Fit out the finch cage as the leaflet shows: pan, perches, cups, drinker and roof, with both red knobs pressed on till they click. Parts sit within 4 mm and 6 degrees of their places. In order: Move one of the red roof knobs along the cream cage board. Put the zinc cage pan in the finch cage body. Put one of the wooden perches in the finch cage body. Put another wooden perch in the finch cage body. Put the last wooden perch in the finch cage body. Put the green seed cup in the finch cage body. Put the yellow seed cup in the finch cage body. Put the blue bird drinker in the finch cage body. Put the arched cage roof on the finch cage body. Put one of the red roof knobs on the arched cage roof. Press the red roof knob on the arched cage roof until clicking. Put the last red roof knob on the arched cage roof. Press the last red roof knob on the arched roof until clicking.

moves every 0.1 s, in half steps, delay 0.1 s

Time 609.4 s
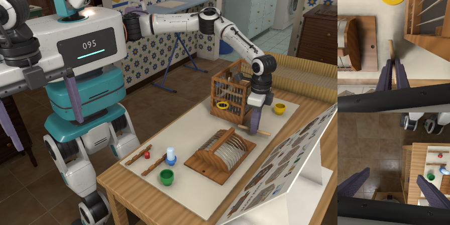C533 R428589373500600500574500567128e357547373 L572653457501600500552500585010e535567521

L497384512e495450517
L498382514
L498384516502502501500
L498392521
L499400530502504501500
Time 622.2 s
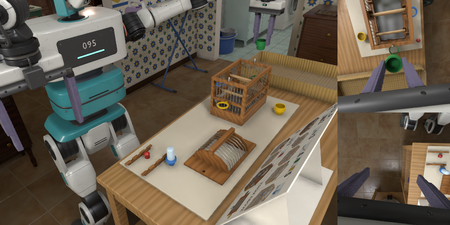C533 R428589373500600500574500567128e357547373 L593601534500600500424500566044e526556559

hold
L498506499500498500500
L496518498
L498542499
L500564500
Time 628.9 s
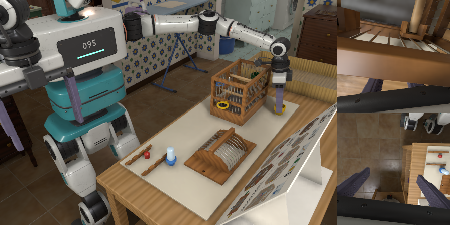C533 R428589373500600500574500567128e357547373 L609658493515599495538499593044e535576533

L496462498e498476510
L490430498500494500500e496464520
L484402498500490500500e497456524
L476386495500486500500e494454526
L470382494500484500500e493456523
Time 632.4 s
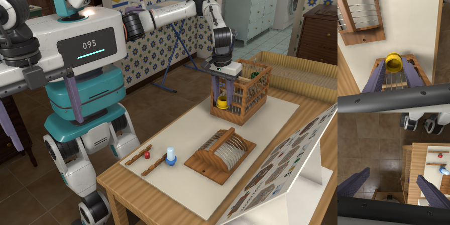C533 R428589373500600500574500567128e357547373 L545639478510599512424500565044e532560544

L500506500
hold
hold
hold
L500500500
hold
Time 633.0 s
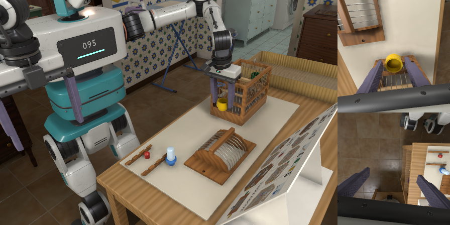C533 R428589373500600500574500567128e357547373 L545640478510599512424500565058e532560544

hold
L500482500
L500460500
L500428500
L500404500
L500392500
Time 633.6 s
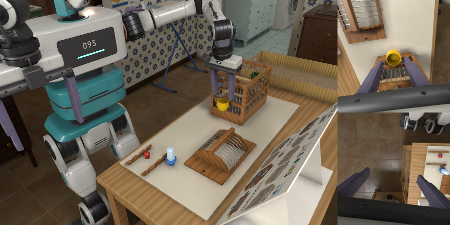C533 R428589373500600500574500567128e357547373 L545623478510599511424500565058e531557545

L500396500e491462494
L502420501
L500448500
L500476500
hold
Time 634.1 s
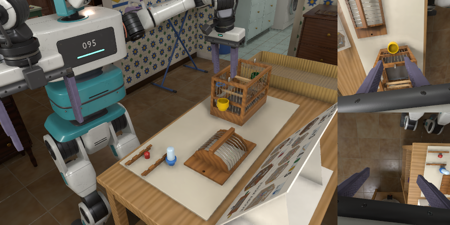C533 R428589373500600500574500567128e357547373 L545607478510599511424500565058e530551544

hold
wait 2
L500500500 B500500501
B500500510
B500500527
R502500501 L501500503 B500500545
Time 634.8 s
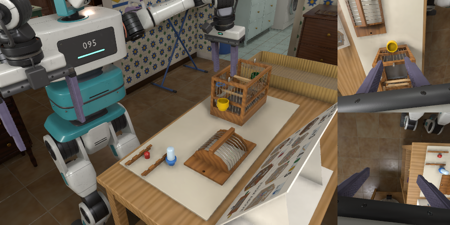C533 R434589375500600500570500571128e361547372 L546607485509599512420500561058e528551549

R504500502 L502502505500500500500 B500500556
B500500560
L499500502 B500500557
R500500500 B500500546
B500500530
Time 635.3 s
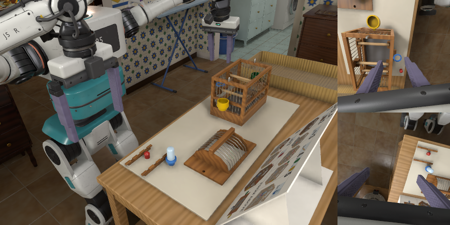C533 R456589383500600500556500583128e388547365 L545607513507599514411500545058e514551573

R498500499 L500498496
R496500498
hold
hold
hold
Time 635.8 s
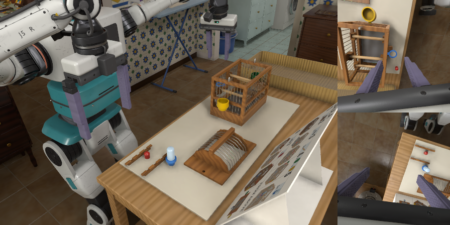C533 R458589384500600500554500584128e390547365 L545607515507599514410500543058e513551575

L493504486500508500490
L483508467499518502500
L468514441497534501500
L455518419497546503500
L448524405497554503500e518486445
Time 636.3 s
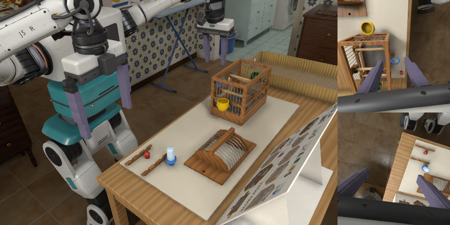C533 R458589384500600500554500584128e390547365 L538610503509599511422500563058e515550569

L445528398496558505500e519488437
L443532397496560505500e520494430
L443534397496558505500e518498423
L442536399496558505500e515504420
L444538399497558507500e513510415
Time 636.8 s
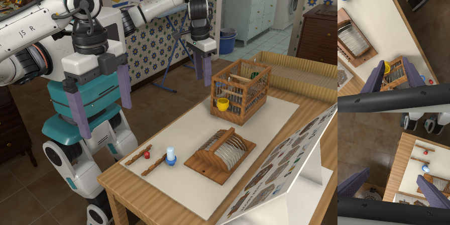C533 R458589384500600500554500584128e390547365 L523618476509600504467499594048e521548548

L444538399498558506500e509514409
L444538399498558506500e502514406
L443538401498556506500
L443538401500556506500
L443538401500558504500
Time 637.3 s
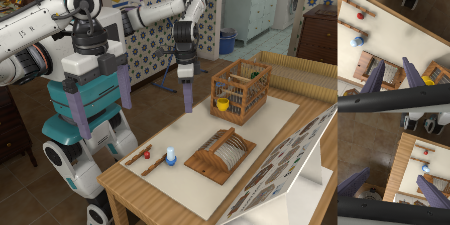C533 R458589384500600500554500584128e390547365 L506630446504600501526498596048e521553521

L445540402500558504500
L447538407498554504500e468528409
L452534416498550504500
L465524436498538504500
L479514461499522502500
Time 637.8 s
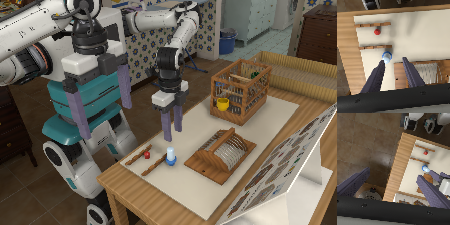C533 R458589383500600500554500584128e390547365 L494638425500600501564500577048e512561497

L492506482498510499500
hold
hold
hold
hold
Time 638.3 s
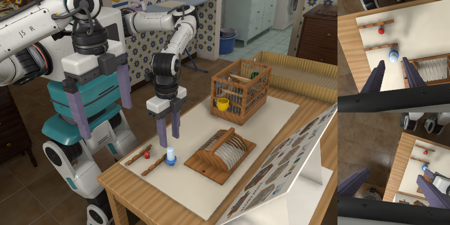C533 R458589384500600500554500584128e390547365 L493639423500600500567500574048e511562495

L502508501
L502518501
L500532500
L500544500
L500550500
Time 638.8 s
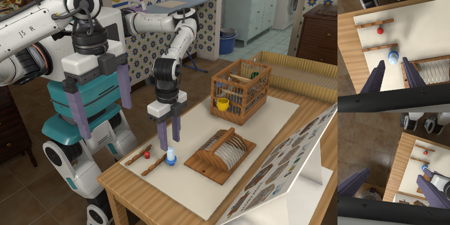C533 R458589384500600500554500584128e390547365 L493646423500600500567500574048e511566495

L500548500
L500536500e498512495
L500524500500500500495
hold
L500504500500500500495
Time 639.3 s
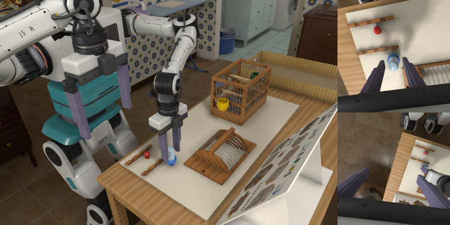C533 R458589384500600500554500584128e390547365 L493654423500600500567500574043e511570494

L500500500500500500495
hold
hold
L500500500500500500495
L500500500500500500495
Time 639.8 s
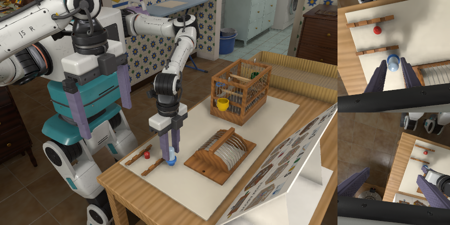C533 R458589384500600500554500584128e390547365 L493654423500600500567500574035e511570494

L500500500500500500495
L500500500500500500495
L500500500500500500495
L500500500500500500495
L500500500500500500495
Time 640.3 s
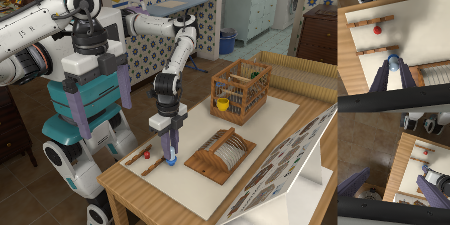C533 R458589384500600500554500584128e390547365 L493654423500600500567500574025e511570494

hold
L502498501500500500495
L504486506
L507470514500500500504
L515450528
L525432540
L535424557502498501500
